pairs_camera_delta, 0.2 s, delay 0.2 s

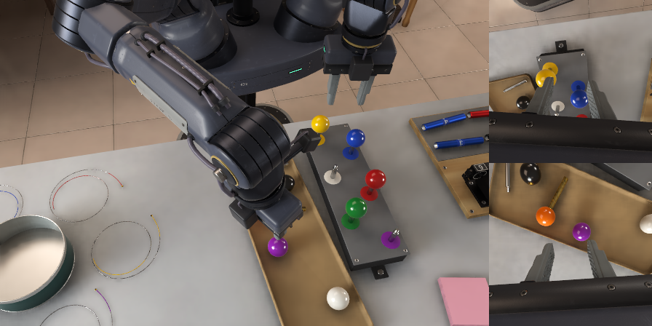R 36 90 635, 13 47 87, 69 58 -42, 45. L 188 -122 751, 0 60 80, 100 1 -1, 45. Camera 664, 0 -60 -80

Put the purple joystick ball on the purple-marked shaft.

R: position x=+14 y=+20 z=+3 rotation rx=-1.2 ry=-0.2 rz=+0.1 | L: position x=+4 y=-2 z=+1 rotation rx=+0.1 ry=-14.0 rz=-18.6
